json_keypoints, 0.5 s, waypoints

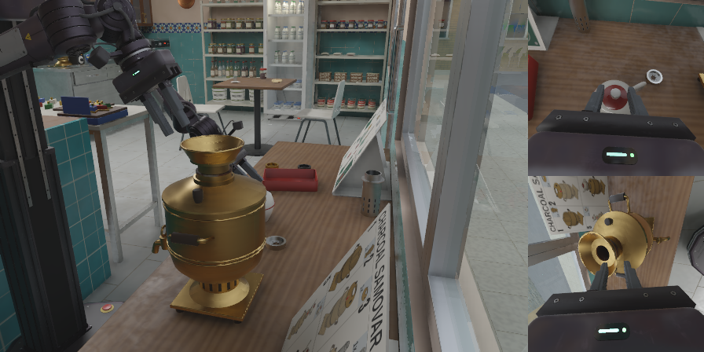R 528 -109 360, 49 8 -87, -86 -15 -50, 28. L 508 264 115, 75 6 -66, 9 -100 1, 42. Base. Camera 975 -694 522, -39 85 -34, 91 42 0
{"right": {"points": [469.4, -117.9, 464.6, 548.9, -104.9, 372.4, 507.5, -112.1, 348.5]}, "left": {"points": [418.3, 256.2, 193.7, 511.1, 232.7, 115.1, 505.8, 294.4, 114.8]}, "base": [0.0, 0.0, 0.000]}

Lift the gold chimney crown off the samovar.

{"right": {"points": [491.3, -118.7, 425.4, 571.3, -104.8, 333.8, 530.1, -111.8, 309.5]}, "left": {"points": [418.8, 255.7, 193.6, 511.7, 232.1, 115.0, 506.4, 293.8, 114.6]}}
